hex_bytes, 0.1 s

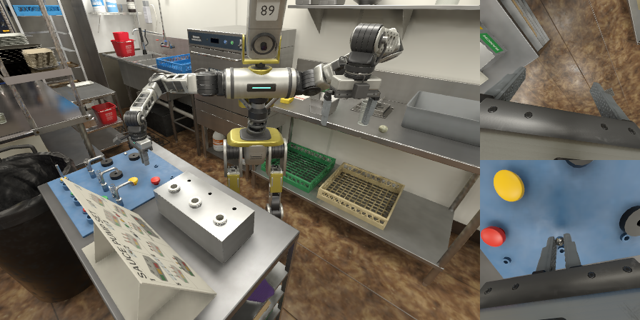R -427 588 871, -1 100 0, -74 0 67, 14. L 301 273 618, 0 100 0, 100 0 5, 110. Base. Camera 646, 0 55 83, 100 0 0

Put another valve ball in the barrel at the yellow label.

8206F079A800800800FF8800800800800800800000800800800
